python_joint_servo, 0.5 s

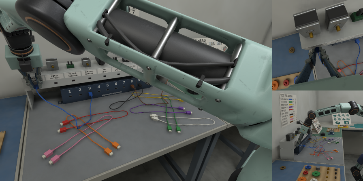R joints -34 70 -45 45 35 52 19, 796 188 939, 43 -10 -90, -22 -98 0, 15. Torso joints 371. Base. Camera 86 258 1263, 66 -58 -49, -63 -77 6
arm.servo_j([-0.591, 1.222, -0.789, 0.783, 0.604, 0.911, 0.336])
arm.gripper.move(0.015)
torso.move(0.371)
base.move(0.000, 0.000, 0.000)

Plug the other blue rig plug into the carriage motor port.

arm.servo_j([-0.591, 1.220, -0.789, 0.783, 0.603, 0.920, 0.335])
arm.gripper.move(0.026)
base.move(-0.001, 0.000, 0.001)
